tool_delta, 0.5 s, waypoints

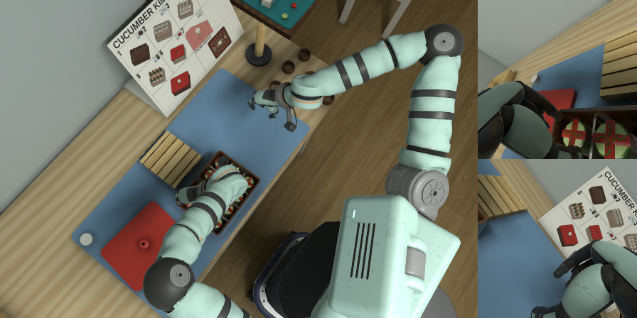R 75 944 455, 0 100 0, -89 0 45, 28, tips 13 11 104, 13 67 105, 6 37 62. L -125 1013 215, -7 100 -1, 99 7 14, 25, tips 13 -13 105, 13 -64 105, 5 -37 62. Base. Camera 1105, 1 95 31, 100 -1 0

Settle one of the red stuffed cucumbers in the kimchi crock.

R500500500500500500499t500499500i500500500m500500499 L500502513500500500499t500499500i500499500m500500500 B500500500
